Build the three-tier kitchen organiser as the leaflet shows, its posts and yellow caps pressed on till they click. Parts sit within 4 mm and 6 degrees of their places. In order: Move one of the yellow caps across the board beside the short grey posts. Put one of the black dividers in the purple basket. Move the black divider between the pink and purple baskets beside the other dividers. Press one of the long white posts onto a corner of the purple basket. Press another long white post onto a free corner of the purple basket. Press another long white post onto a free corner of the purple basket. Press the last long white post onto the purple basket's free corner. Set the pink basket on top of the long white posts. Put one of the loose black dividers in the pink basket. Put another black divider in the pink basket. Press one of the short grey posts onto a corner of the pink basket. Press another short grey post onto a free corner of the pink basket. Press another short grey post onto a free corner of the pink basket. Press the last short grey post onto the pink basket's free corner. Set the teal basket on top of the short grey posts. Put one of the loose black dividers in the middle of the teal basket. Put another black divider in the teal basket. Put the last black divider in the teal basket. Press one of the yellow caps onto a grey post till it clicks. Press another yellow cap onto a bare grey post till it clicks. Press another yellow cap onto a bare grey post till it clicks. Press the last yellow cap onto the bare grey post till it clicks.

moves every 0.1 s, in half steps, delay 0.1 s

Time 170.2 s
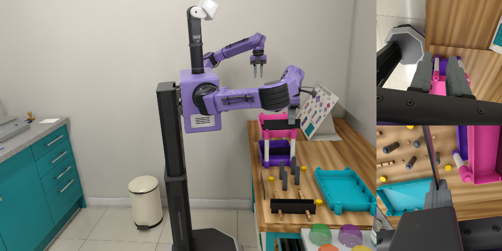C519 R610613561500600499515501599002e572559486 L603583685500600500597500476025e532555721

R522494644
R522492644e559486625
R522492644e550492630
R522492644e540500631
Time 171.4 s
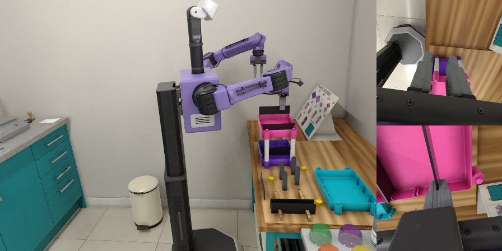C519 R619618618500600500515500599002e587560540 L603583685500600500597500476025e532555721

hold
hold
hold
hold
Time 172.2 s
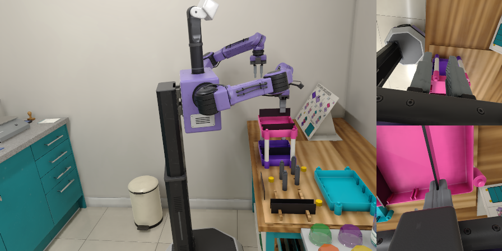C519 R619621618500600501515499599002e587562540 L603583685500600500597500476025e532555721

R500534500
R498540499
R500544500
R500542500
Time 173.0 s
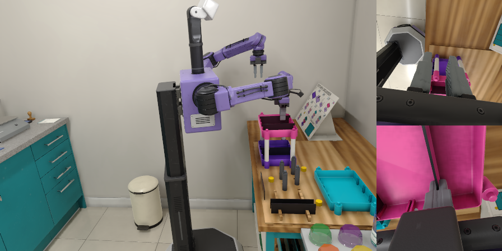C519 R619631618500600500515500599002e587566540 L603583685500600500597500476025e532555721

hold
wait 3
Le494488499
Le490478497
Re500508500 Le485466494
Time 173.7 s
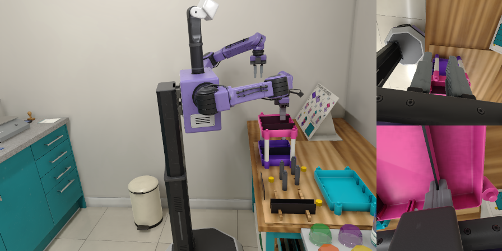C519 R619631618500600500515500599002e587566540 L603583685500600500597500476025e531553721

Le484460491
Le482460490
Le483458489
Le483454486
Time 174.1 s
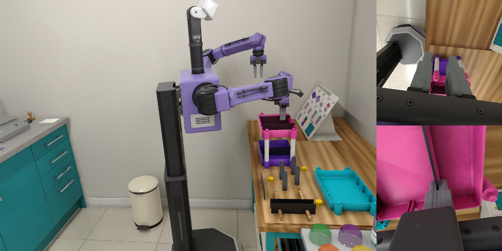C519 R619631618500600500515500599002e587567540 L603583685500600500597500476025e529549720

Le482450483
hold
hold
hold
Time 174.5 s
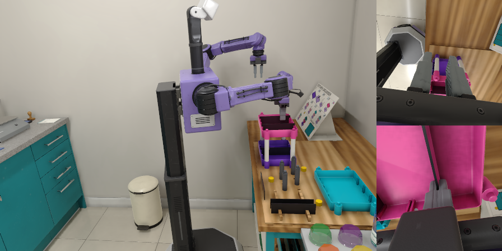C519 R619631618500600501515500599002e587567540 L603583685500600500597500476025e526541718

hold
hold
Le504512505
Le510528510
Le515542515
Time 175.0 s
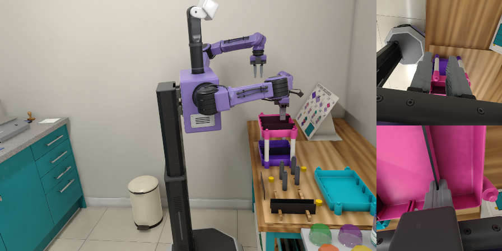C519 R619631618500600500515500599002e587567540 L603583685500600500597500476025e526541718

Le516548516
Le517546514
Le517542511
Le516538509
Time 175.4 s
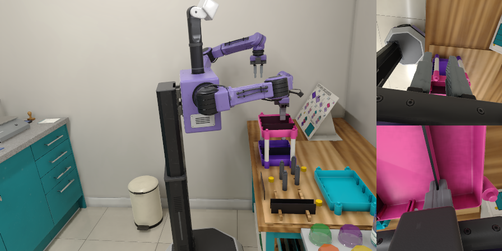C519 R619631618500600500515500599002e587567540 L603583685500600500597500476025e530550720

Le515536506
hold
hold
hold
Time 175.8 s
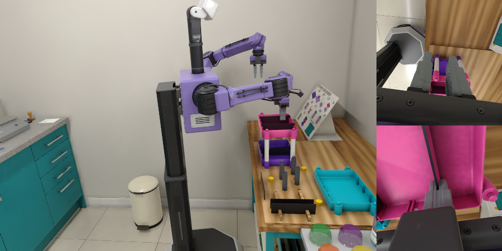C519 R619631618500600500515500599002e587567540 L603583685500600500597500476025e531554721

hold
R500500500500500500516 L503506474500508500500
R500496500 L504512447500518500500
R500476500 L507522408500530500500
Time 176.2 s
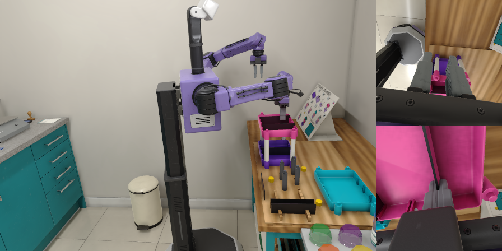C519 R619631618500600500515500599018e587567540 L603584682500600500596500473025e533553721

R499450493 L507528381500540500500
R497430464 L510530364500546500500e566480467
R493424428e500456425 L509532357500548500500e575482459
R490432392e496462389 L510532355500548500500
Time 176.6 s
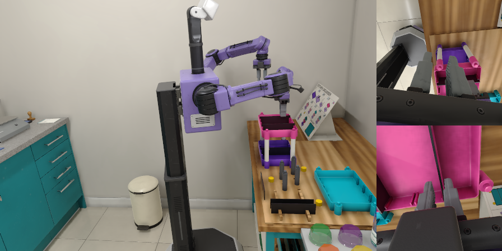C519 R619622614500600500515500599018e587561536 L604588663500600501587501451025e542550716

R488442371e491470374 L509534353498548499500
R488448362 L511534354498548499500
R487452361 L510534355498548499500
R486452363e460478376 L509534357498548499500e587498420
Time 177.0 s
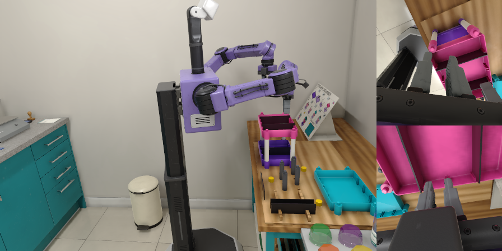C519 R617612593501600501515499599018e585556515 L606594639500600501571501429025e556547705

R487454361e454484379 L509534357498550499500e584504411
R485454360e447488385 L509534357498550499500e582512403
R488454359e439490390 L510534355498548499500e577514396
R486454358e434494396 L512534356498548499500e571518390
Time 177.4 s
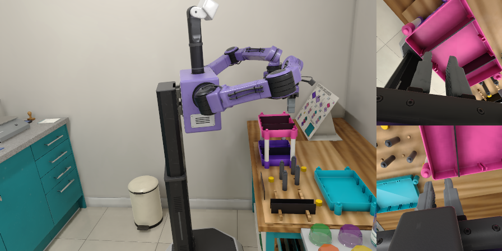C519 R615605571501600501515499599018e576554495 L608600616500600501549501413025e569548690

R487454361e429496405 L510534355498548499500e565526385
R486452363e425498412 L512532356498548499500
R486454363e423504420 L510534355498548499500
R487452361e422508426 L511534358498548499500
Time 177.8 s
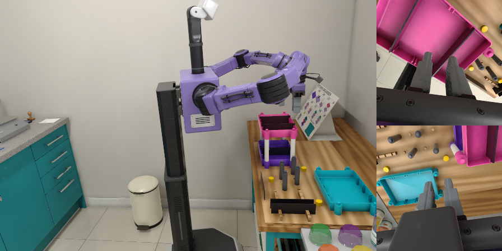C519 R613597548501600501515499599018e564553480 L609605593500600501524501403025e579552671

R487454361 L511536358498548499500
R488454359 L512544361498548499500
R487454361 L511556367498546499500
R487456365 L508576379498542499500e500566375
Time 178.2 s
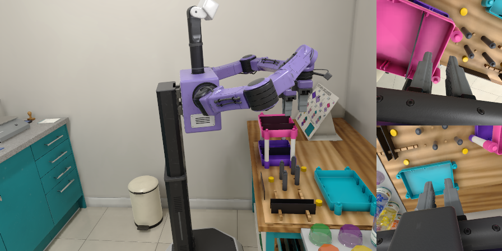C519 R611590526501600501515499599018e551555469 L611612570499600501497501400025e583558649

R488458375 L508594393499536497500
R491470399 L507612415499528497500
R493480428 L507626438499520497500
R497492460 L505632462499514497500e485580453
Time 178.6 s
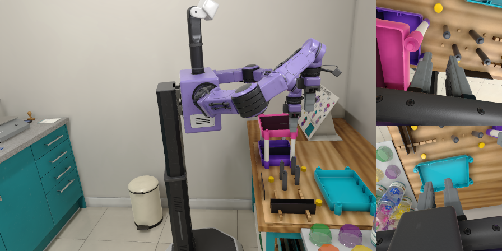C519 R609584508500600501515499599018e543557465 L612628554499600501479501402025e581570632

L503630481
L503610495
L502582501
L502548501498500499500
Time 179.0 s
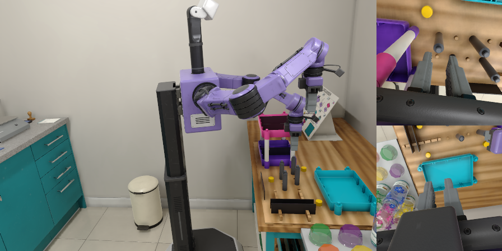C519 R609584506500600500515500599018e542557464 L612647552500600501476501403025e579581627

L502522501
hold
hold
hold
L501512503
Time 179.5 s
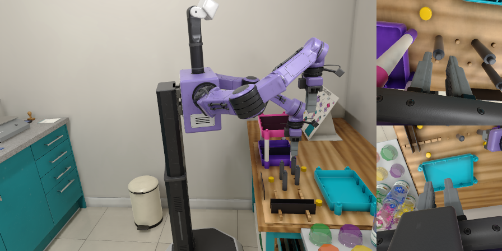C519 R609584505500600500515500599018e542557464 L612650552500600500476500403025e578582627

L501526503
L501536503
L499534502
L499522502
